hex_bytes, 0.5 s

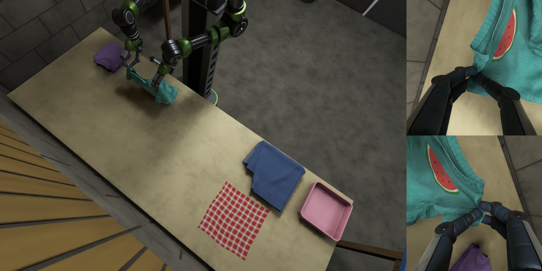R -319 897 721, -27 77 -58, -74 -55 -38, 0, tips 0 5 142, 12 16 146, -12 14 143. L -177 896 611, -49 77 -40, 20 55 81, 0, tips 0 7 146, 12 -4 146, -12 -4 148. Base. Camera 1113, 8 93 35, 100 -8 0

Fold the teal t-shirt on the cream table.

7EB862A017E36799C2FF68008008008008008008008008007E4798A0782067563FFFF800800800800800800800800800800800800
